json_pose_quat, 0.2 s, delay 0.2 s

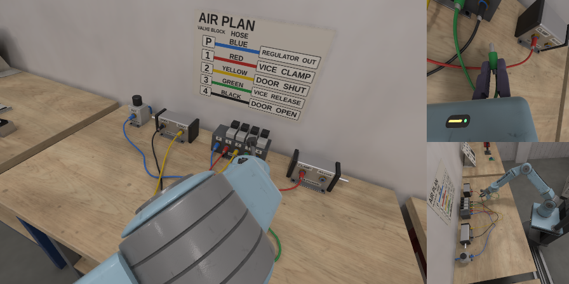R 779 69 101, 76 23 -61, 62 -54 57, 13. Base. Camera 326 -166 571, 56 57 -60, 76 -65 8
{"arm": {"position": [0.779, 0.069, 0.101], "rotation": [0.109, 0.766, 0.468, 0.427], "gripper": 0.013}, "base": [0.000, 0.000, 0.000]}

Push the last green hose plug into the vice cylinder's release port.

{"arm": {"position": [0.846, -0.005, 0.104], "rotation": [0.192, 0.775, 0.404, 0.446], "gripper": 0.000}}
